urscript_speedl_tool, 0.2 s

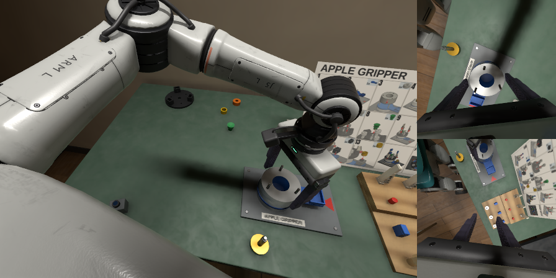R 442 203 72, 0 100 -1, 68 1 74, 57. L 189 431 223, 0 100 0, -33 0 95, 110. Base. Camera 511, 0 76 66, 100 0 0

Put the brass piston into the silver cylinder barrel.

speedl(in_tool([0.000, 0.000, 0.000, 0.00, 0.00, 0.00]), a=5) # right
rq_move(141) # right
speedl(in_tool([0.062, -0.059, -0.128, 0.00, -0.01, 0.35]), a=5) # left
rq_move(37) # left
set_base([0.000, 0.000, 0.00])
